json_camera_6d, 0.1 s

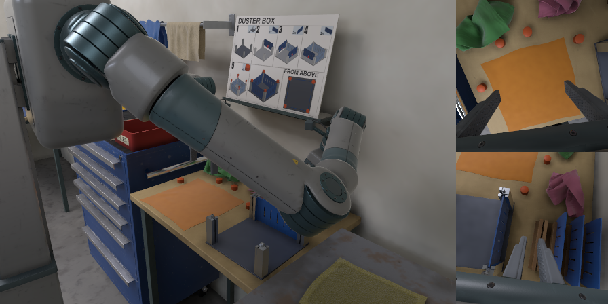R 225 118 998, -31 74 60, 72 -24 65, 22. L -84 40 1146, -1 93 36, 57 30 -77, 128. Base. Camera 1428, 1 -93 -36
{"right": {"position": [0.225, 0.118, 0.998], "rotation": [-0.624, -0.634, 0.457, 0.719, -0.237, 0.653], "gripper": 0.022}, "left": {"position": [-0.084, 0.040, 1.146], "rotation": [0.821, -0.195, 0.536, 0.571, 0.297, -0.766], "gripper": 0.128}, "base": [0.000, 0.000, 0.000]}

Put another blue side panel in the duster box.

{"right": {"position": [0.261, 0.110, 1.025], "rotation": [-0.607, -0.635, 0.479, 0.741, -0.234, 0.630], "gripper": 0.022}, "left": {"position": [-0.084, 0.040, 1.146], "rotation": [0.821, -0.196, 0.536, 0.571, 0.296, -0.766], "gripper": 0.128}, "base": [0.000, 0.000, 0.000]}
